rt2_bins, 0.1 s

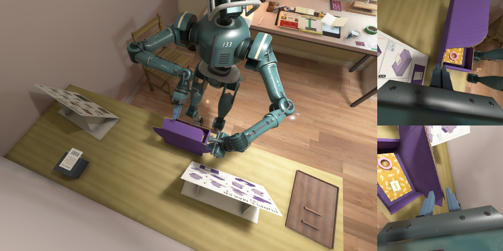R 519 -30 268, 78 8 -62, 62 4 78, 28. L 566 177 189, 5 -55 -84, -100 -8 0, 2. Base. Camera 865 234 1007, -40 -22 -89, -45 89 -2

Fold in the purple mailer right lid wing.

0 132 116 128 137 147 134 180 128 128 128 128 128 128 255 128 128 128
